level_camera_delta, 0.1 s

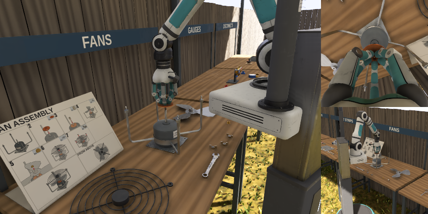R 4 315 916, 0 100 0, -90 0 43, 16, tips 0 -16 146, 14 -5 145, 10 13 145, -9 13 146, -15 -5 146. Base. Camera 526, -2 35 94, 100 6 0

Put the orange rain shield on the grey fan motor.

R500506500500500500486t500512493i486505492m493486491r507486492l515506491 B500500500
